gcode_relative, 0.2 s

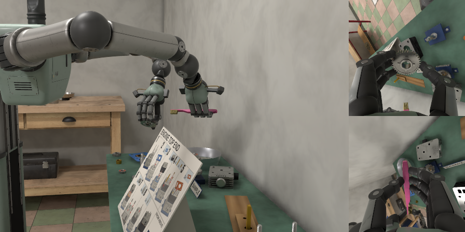R 663 -53 300, 30 66 -69, -19 -67 -72, 7, tips 0 -14 144, 23 11 145, 0 11 145, -23 11 146. L 461 8 245, -16 -56 -81, 36 73 -58, 57, tips 0 36 145, 23 -31 146, 0 -38 147, -23 -29 145. Base. Camera 581 -1436 512, -2 99 -17, 100 2 1

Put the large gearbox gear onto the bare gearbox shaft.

T1 G91 G1 X0.0 Y0.0 Z0.0 A0.0 B0.0 C0.0 S0.0
T1 M100 (ring) 0.0 -0.6 -0.9
T2 G91 G1 X-12.2 Y2.8 Z-34.8 A12.0 B-4.4 C-3.6 S41.8
